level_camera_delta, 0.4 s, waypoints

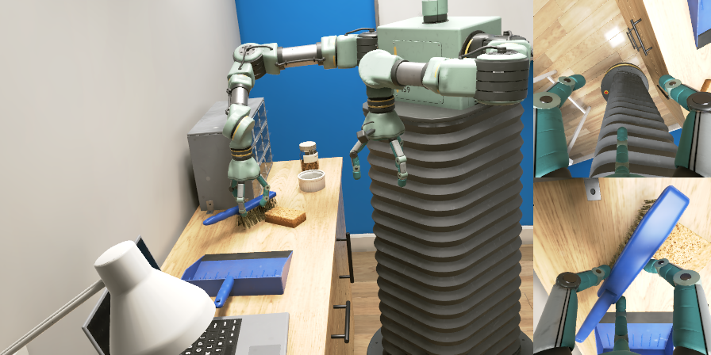R -142 673 1602, -3 100 2, 74 4 -67, 59, tips 0 -27 147, 37 20 147, -38 19 146. L 212 507 1304, 0 100 0, -99 0 15, 114, tips 0 65 146, 57 -32 147, -57 -32 147. Camera 1542, -5 35 94, 99 13 0

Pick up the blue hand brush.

R529496478500517500485t500515494i495488498m505488498 L500500500500500500501t500500500i500500500m500500500
